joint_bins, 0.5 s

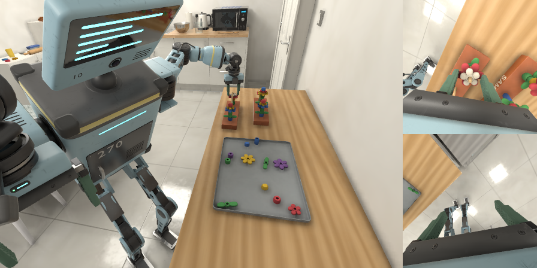R joints 11 139 39 108 137 -86 41, 420 -269 1145, 0 0 -100, 0 -100 0, 110. L joints 104 127 -92 83 -79 78 -90, 90 771 888, 1 0 -100, 70 72 0, 50. Torso joints 380. Base. Camera 712 -247 1429, -54 61 -58, 77 64 -5

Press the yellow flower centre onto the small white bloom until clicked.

128 128 128 128 128 128 128 255 111 136 182 133 134 168 141 91 128 128 128 128
